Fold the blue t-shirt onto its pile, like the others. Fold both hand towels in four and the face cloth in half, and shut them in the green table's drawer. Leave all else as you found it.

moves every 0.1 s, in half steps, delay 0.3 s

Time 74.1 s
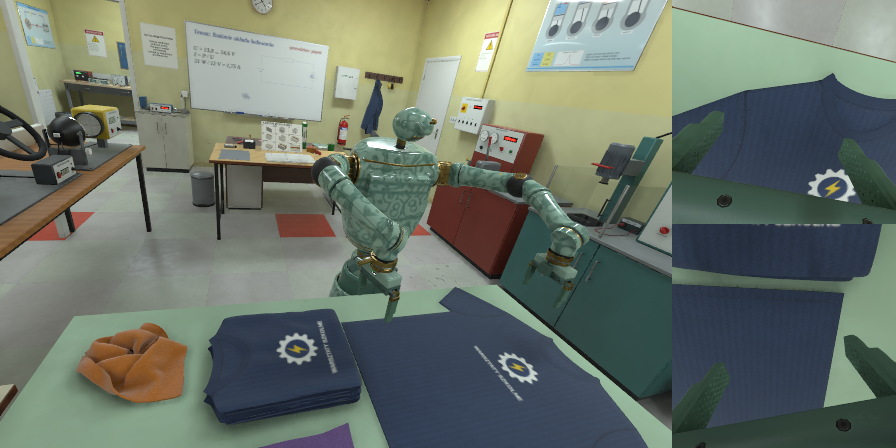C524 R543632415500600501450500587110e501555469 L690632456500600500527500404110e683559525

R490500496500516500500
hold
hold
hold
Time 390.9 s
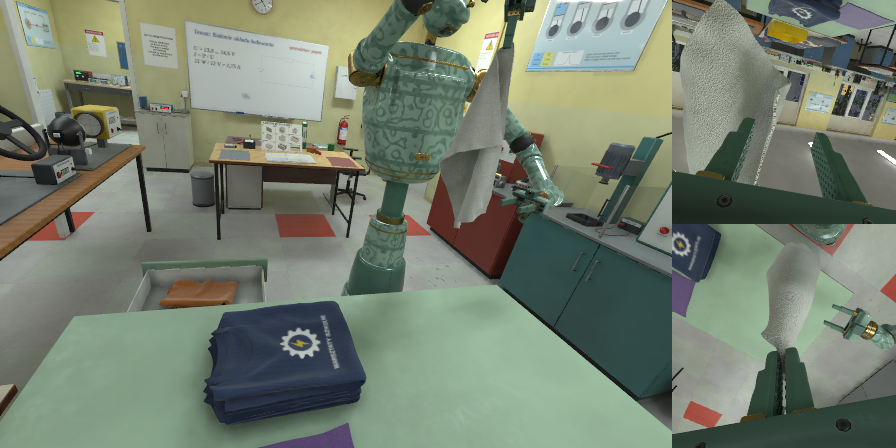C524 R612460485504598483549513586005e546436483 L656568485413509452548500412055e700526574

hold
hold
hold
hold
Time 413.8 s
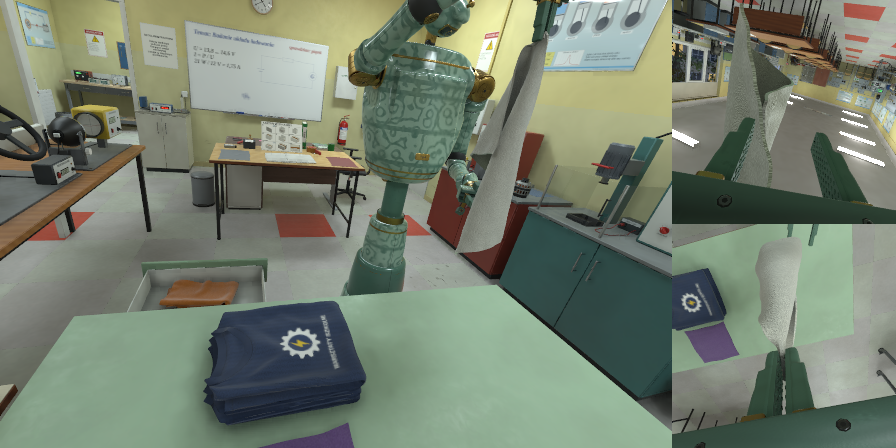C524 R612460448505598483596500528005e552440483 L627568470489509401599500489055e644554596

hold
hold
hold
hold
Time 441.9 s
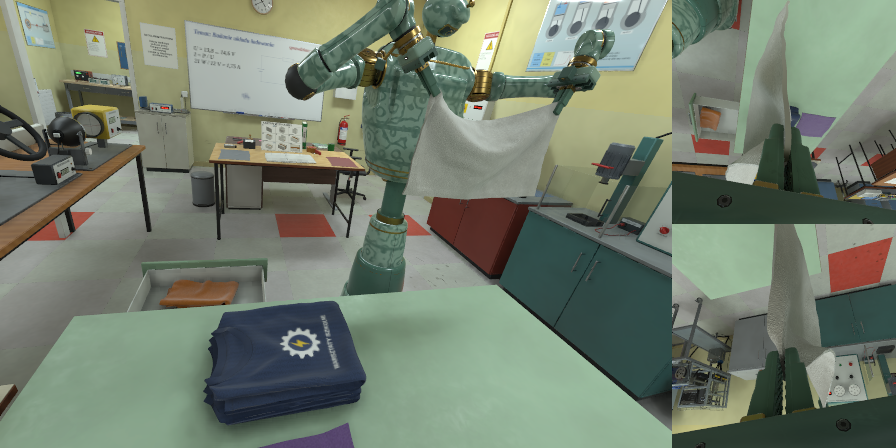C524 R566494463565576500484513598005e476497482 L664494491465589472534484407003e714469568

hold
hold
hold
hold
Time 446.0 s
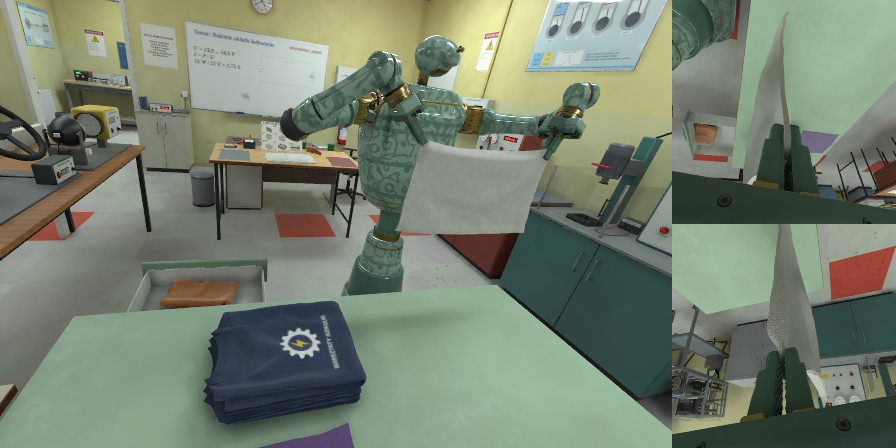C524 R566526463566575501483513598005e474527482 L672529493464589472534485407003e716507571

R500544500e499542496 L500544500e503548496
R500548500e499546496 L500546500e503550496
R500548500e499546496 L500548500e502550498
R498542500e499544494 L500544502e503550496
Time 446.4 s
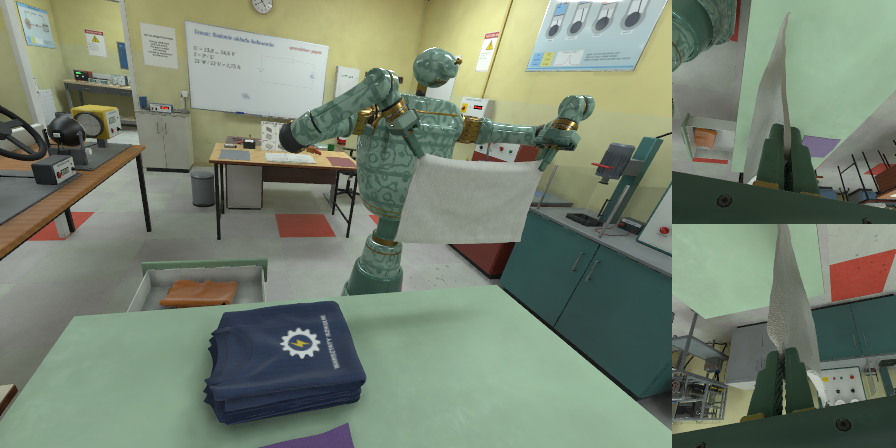C524 R565535463566576501483513598005e474536481 L672538493464589472534485407003e716517571

R498542502e501544494 L500542502e503550496
R500544502e499546496 L502544500e503548496
R500542500e499542494 L502542500e503546496
R500544500e499544494 L500544500e503548496
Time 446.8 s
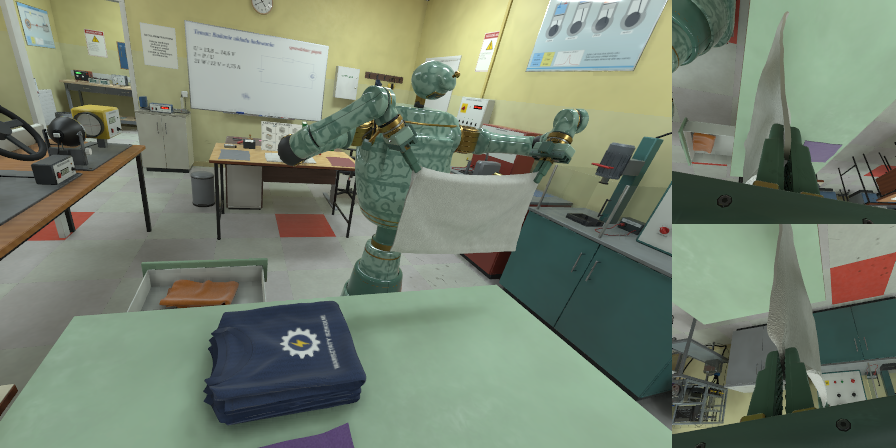C524 R565546463565576501483513598005e474546480 L672548493464589472534485407003e717528570

R500546502e499546494 L500546502e503548496
R498544502e499546494 L500544502e503548496
R498544500e499544494 L500544500e503548496
R498544500e499544494 L500544500e503548494
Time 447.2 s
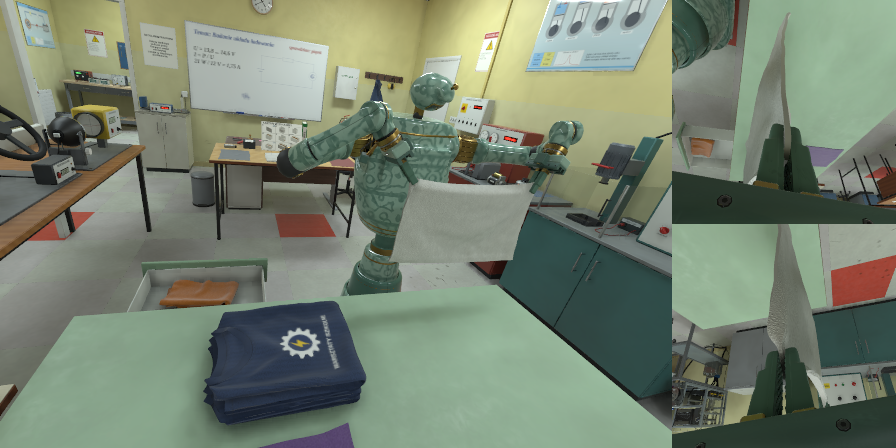C524 R566555463566576501483513598005e473555479 L672558493464589472534485407003e717538569

R500542500e499542494 L500542500e503548496
R500538500e499538494 L500538502e503544496
R500536502e499536494 L500536502e502540498
R498536502e499536494 L500536502e503538496
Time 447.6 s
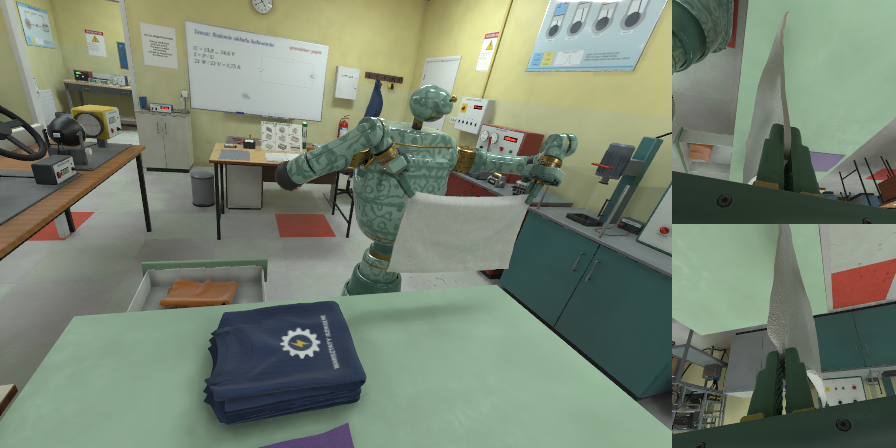C524 R565565463566576501483513598005e473565478 L672567493464589472534485407003e718548569

R498536502e497538493 L500538502e503540496
R500538502e497538491 L500538502e503542496
R500534502e500538488 L500534502e503546492
R498528502e502536486 L502526502e504544490
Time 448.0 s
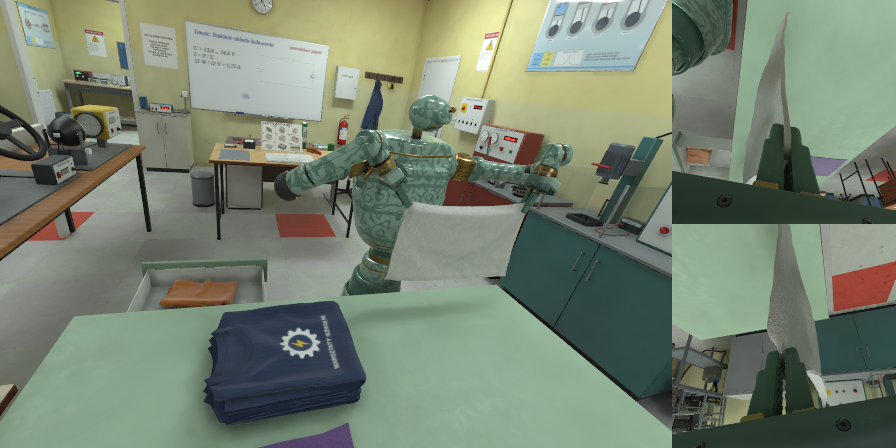C524 R565573463565576501483513598005e473573477 L672575493464589472534485407003e719557568

R498520502e501526492 L502520502e503532494
R500514502e498514498 L500514502e500518498
Re498504500 Le500508500
hold
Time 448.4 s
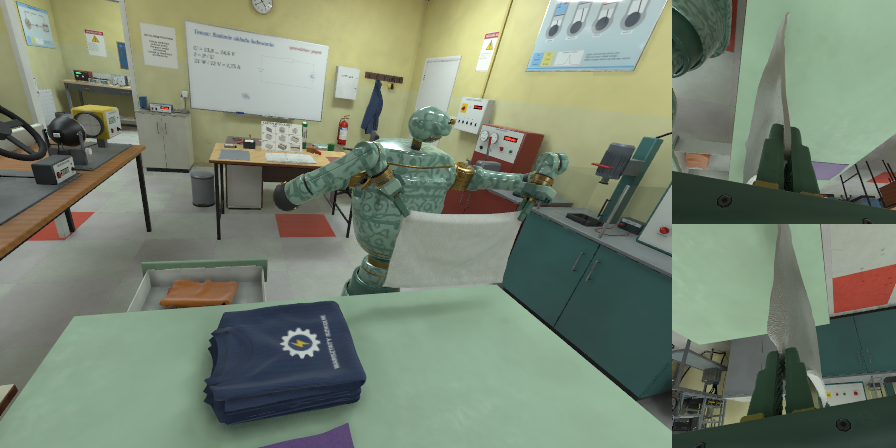C524 R565580463566576501483513598005e473581474 L672583493464589472534485407003e719566567

hold
hold
L500500502
hold
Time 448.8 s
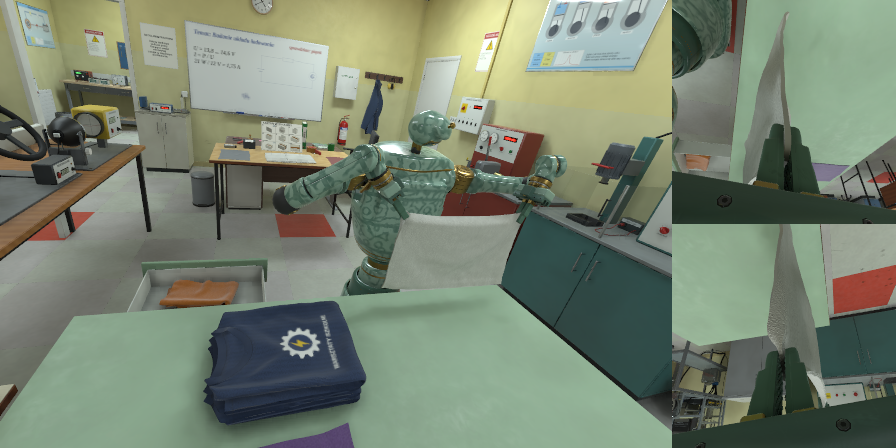C524 R565582463566576501483513598005e473583474 L672584494464589472534485407003e719569567

hold
hold
hold
hold
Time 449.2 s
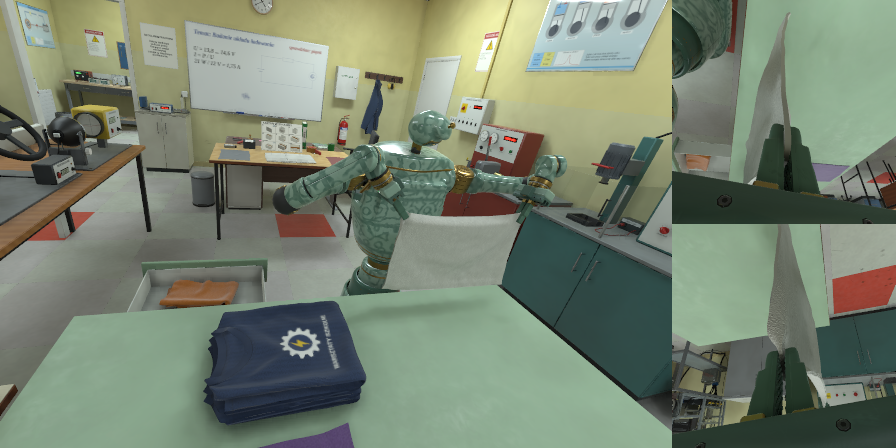C524 R565582463566576501483513598005e473583474 L672584494464589472534485407003e719569567

hold
R498502502 L500502500
R498514500500500502500 L500514500
R498532498499502504500 L500530500
R501552496499502506500 L500546498498500498500
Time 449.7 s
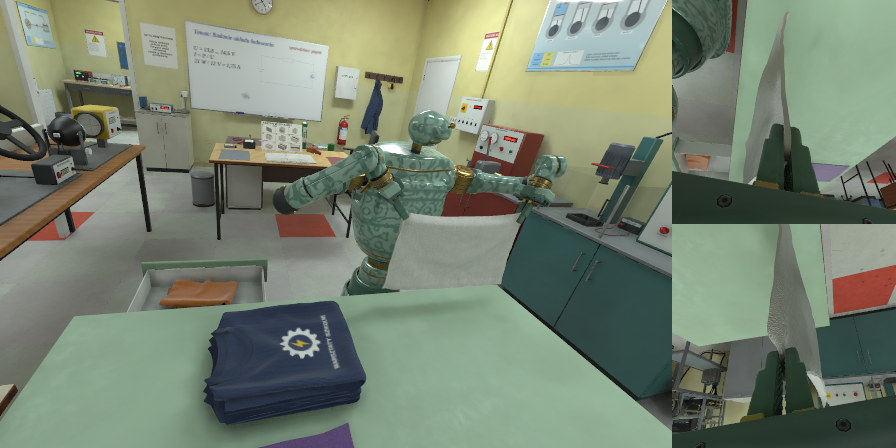C524 R565582463566576501483513598005e473583474 L672584494464589472534485407003e719569567

R499564494497500508500 L501558494
R500568490497500508500 L502562490
R500566486499502506500 L504562489
R504562478499502504500 L505558481
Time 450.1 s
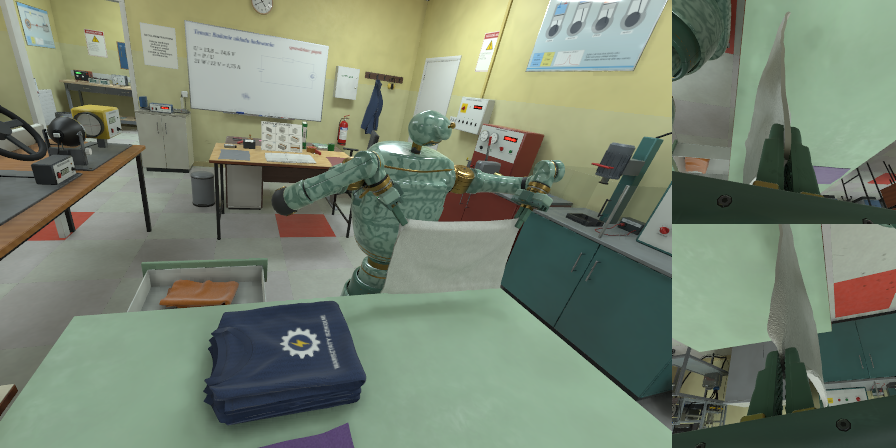C524 R566588463564577500484513598005e471585476 L672590493465589472534484407003e719570569

R507558471 L507556473
R511554461 L511556461
R512552453 L514554454
R513550449 L517550448
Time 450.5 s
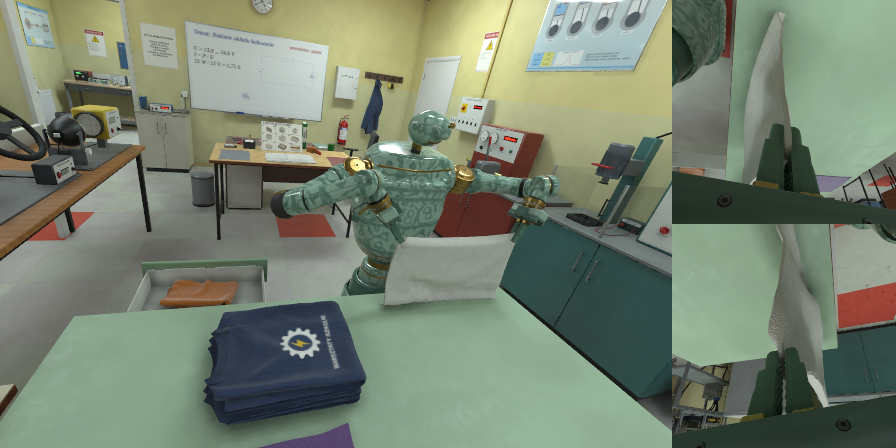C524 R566602460561579499484514598005e470589478 L673603490465589472534484407003e719572570

R513548447 L517548446
R513546445 L517546448
R515544446 L515544448
R515542446498502500500 L515542446498500498500
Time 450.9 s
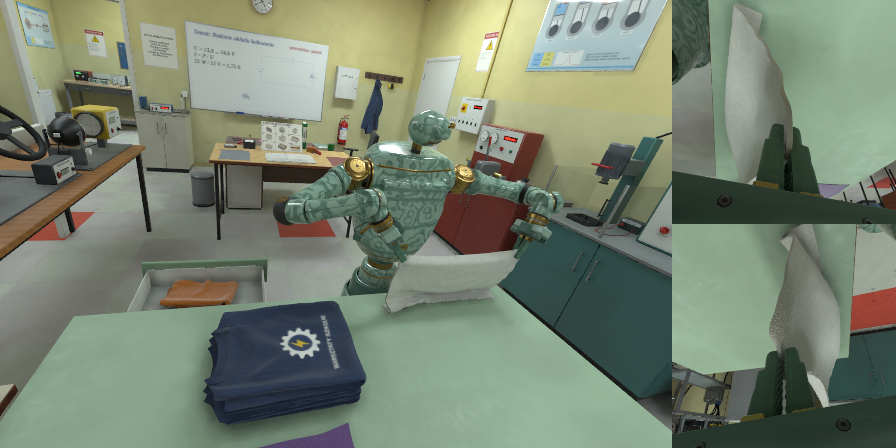C524 R569614450561580499483514598005e473595477 L675615481465589472534484407003e719577563

R516540444496502499500 L515542446496500497500
R514538442 L518540444
R514536442496502499500 L518538442496498499500
R516532440 L518534440
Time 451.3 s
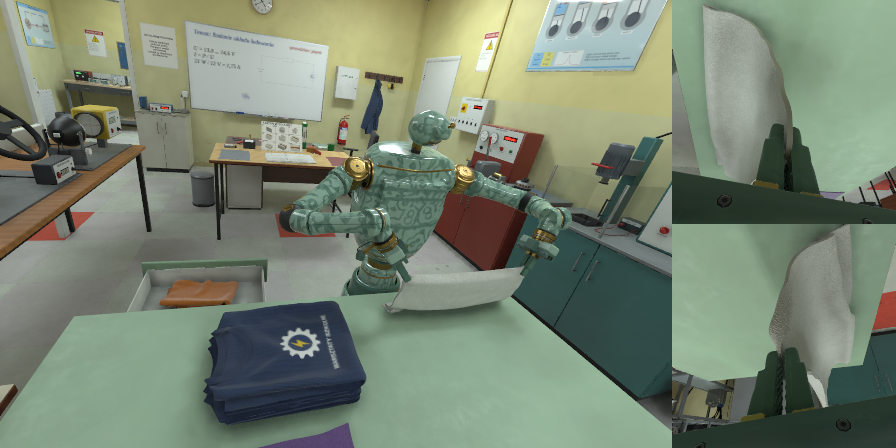C524 R572624439561580499484514598005e479599475 L679625469465589472534484407003e718583554

R516530440 L516530440
R517526436496504499500 L519524436496498497500
R520520430 L520522432
R521514424 L521516424496498497500
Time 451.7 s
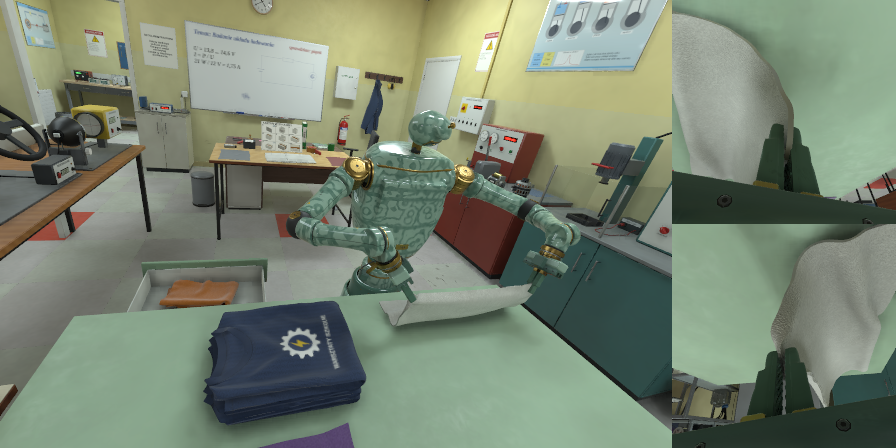C524 R575632427561579497484516598005e486603471 L682633457465589470534482408003e715589545

R524512419496502499500 L522512419496498499500
R521512423 L521514423496498499500
R517514434496504499500 L519516436496498497500
R511526459 L513526460496498497500
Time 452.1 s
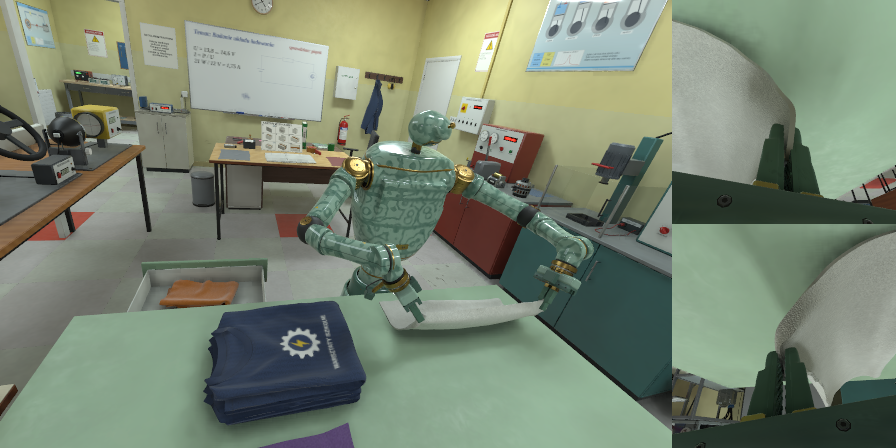C524 R579637412561579496485517598005e496603466 L686638443466589469535481408003e709592532

R505538483496502499500 L505538483496498497500
R499544504494504499500 L499544504494496497500
R493542519494506499500 L497540520492496497500
R487528542490508498500 L491526543489494496500
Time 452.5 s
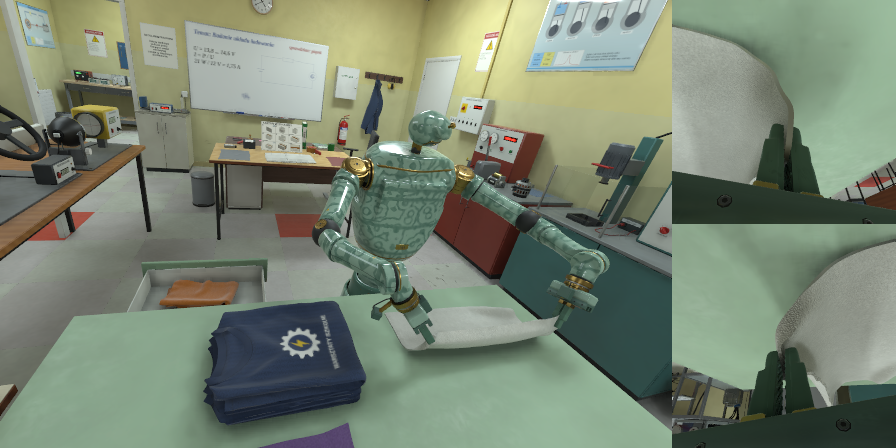C524 R583642399562579494487518597005e507602461 L690643429467588467535479409003e702592520

R482512560486510498500 L485512562487494496500
R478502569487510496500 L482502570485494495500
R480498570489508496500 L482500570486494498500
R481500566490508496500 L483500566488494498500
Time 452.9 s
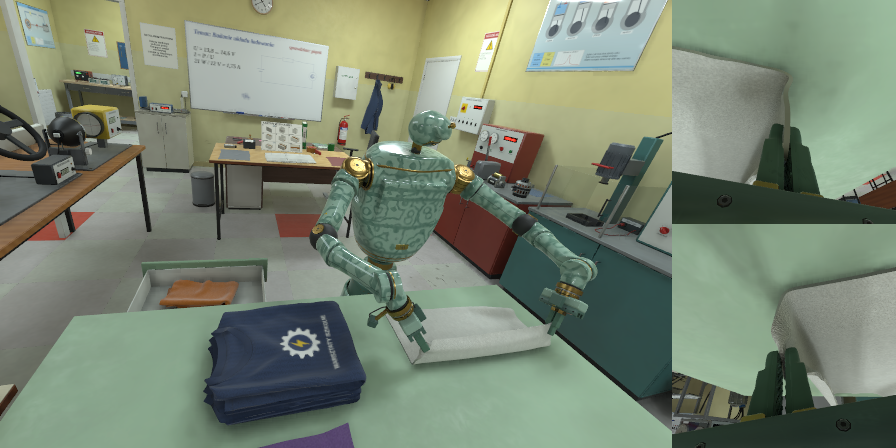C524 R582651403562578488490523597005e503609466 L689651433469587462538474411003e704598527

R481500562492506499500 L483500564490496496500
R485500552492506499500 L485498554492496499500
R490498537 L489496539494498499500
R495500519498502498500 L495498519496498499500
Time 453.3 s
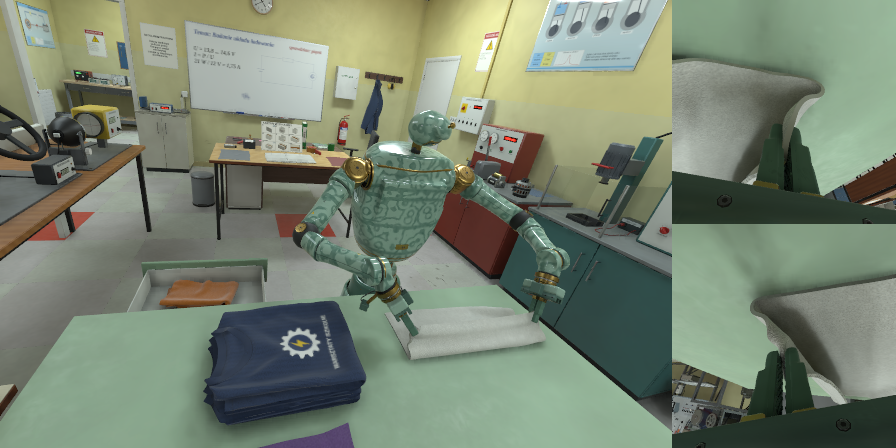C524 R578651417563574477498532595005e489613477 L685652447474584452541464416003e711600545

hold
hold
hold
hold
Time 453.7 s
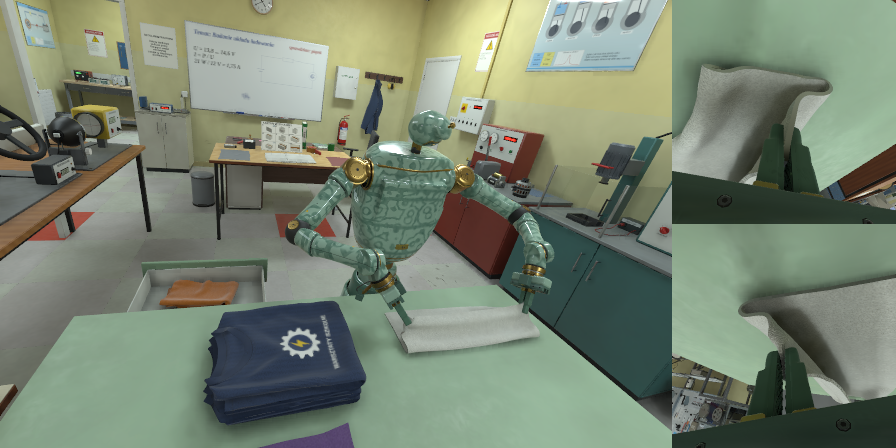C524 R576651426563573472501535594005e483615483 L682652456476581447542460419003e713598554

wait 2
R498496500 L502498500
R501490492 L503490492
R503484482 L507482483
R507476471 L509476471
R511470461 L511470461
